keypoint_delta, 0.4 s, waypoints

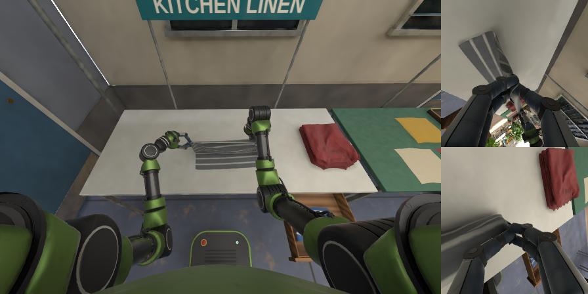R 229 659 514, 54 83 12, 83 -52 -19, 0, tips 0 -9 144, 12 2 145, -12 1 145. L -175 661 494, 56 71 42, 14 -58 80, 0, tips 0 3 144, 12 -2 147, -12 -3 148. Base. Head 0 55. Camera 1661, 0 82 57, 100 0 0

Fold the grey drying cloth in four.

R500454500501499500501499500t500529482i500477486m500478486 L500453500t500470479i500525485m500529482 B500500500 E500499
